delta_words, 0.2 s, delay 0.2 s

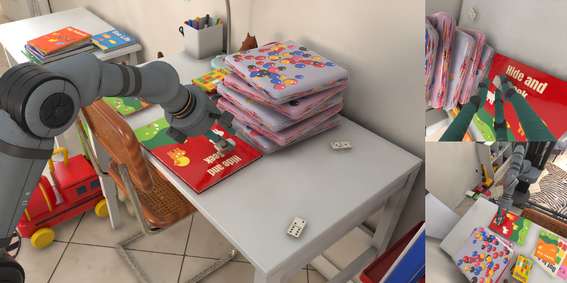R 32 598 791, 47 77 43, 31 32 -90, 30. Base. Camera 653, 0 61 79, 100 0 0

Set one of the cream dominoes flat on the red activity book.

R left 2 down 21 away 1 ccw 1 close 29 B500500500
